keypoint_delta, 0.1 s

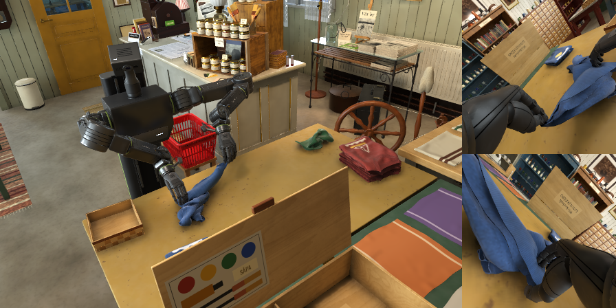R -262 868 1113, 15 96 -25, 52 -29 -80, 42, tips 13 12 104, 17 67 105, 3 66 105, -10 66 102, -23 70 92. L -79 775 1235, 5 98 -19, -23 20 95, 0, tips 10 -40 102, 18 -39 104, 3 -43 106, -11 -38 102, -23 -40 92. Base. Camera 888, -4 52 86, 100 8 0

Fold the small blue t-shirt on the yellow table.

R501503498505497492496501505t500504500i500495500m500495500r500496500l500496500 L500500500t509467476i497520488m502513493r500499500 B500500500
